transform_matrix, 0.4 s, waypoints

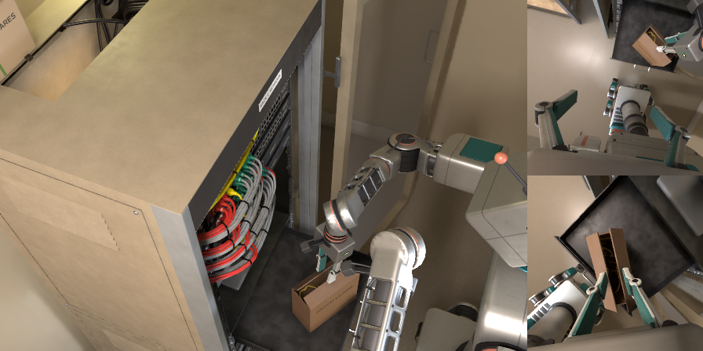R 545 40 208, 7 11 -99, 86 -50 0, 34. L 357 218 468, 0 0 -100, 0 -100 0, 144. Camera 319 782 1645, 29 -54 -79, -91 -41 -6
right matrix: 0.498 0.865 0.066 0.545 0.857 -0.502 0.113 0.040 0.131 0.000 -0.991 0.208; gripper: 0.034
left matrix: 1.000 0.001 -0.001 0.357 0.001 -1.000 -0.002 0.218 -0.001 0.002 -1.000 0.468; gripper: 0.144

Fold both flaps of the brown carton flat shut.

right matrix: 0.498 0.864 0.066 0.545 0.857 -0.503 0.113 0.040 0.131 0.000 -0.991 0.192
